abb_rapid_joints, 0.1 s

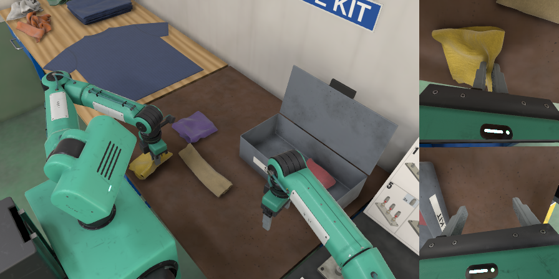R joints 102 45 -90 121 -78 93 -22, 467 -164 149, -1 0 -100, -99 -15 1, 85. L joints 89 76 -91 143 87 -91 67, 352 308 52, 1 5 -100, -1 -100 -5, 11. Torso joints 510. Base. Camera -7 -480 1012, 43 55 -71, 78 -63 -2
T_ROB_R: MoveAbsJ [102.4,45.0,-89.7,121.1,-77.5,93.4,-22.3], vmax, fine, tool0;
T_ROB_R: g_MoveTo 84.8;
T_ROB_L: MoveAbsJ [89.3,75.7,-91.1,143.5,86.7,-91.4,67.1], vmax, fine, tool0;
T_ROB_L: g_MoveTo 11.4;
Set_torso [509.8];
Set_base [0.0,0.0,0.0];

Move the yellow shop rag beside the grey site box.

T_ROB_R: MoveAbsJ [102.4,44.9,-89.7,121.0,-77.5,93.4,-22.3], vmax, fine, tool0;
T_ROB_L: MoveAbsJ [91.6,76.7,-88.4,142.9,90.9,-93.3,65.4], vmax, fine, tool0;
T_ROB_L: g_MoveTo 6.7;
Set_base [-0.1,0.0,0.0];
